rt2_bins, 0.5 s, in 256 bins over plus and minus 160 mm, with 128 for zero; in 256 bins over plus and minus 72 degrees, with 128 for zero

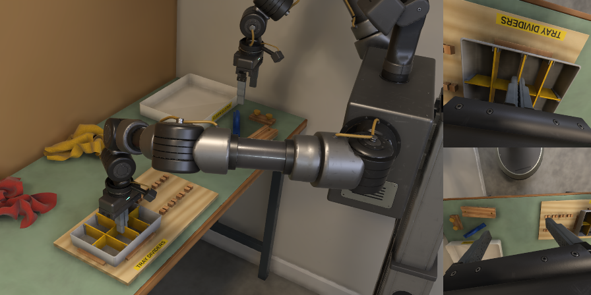R 436 -129 308, 0 0 -100, 0 100 0, 110. L 626 287 54, 0 0 -100, 19 98 0, 2. Camera 79 1191 990, 26 -80 -54, -94 -34 6

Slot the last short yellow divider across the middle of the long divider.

0 128 128 128 128 128 128 0 128 128 123 128 128 128 214
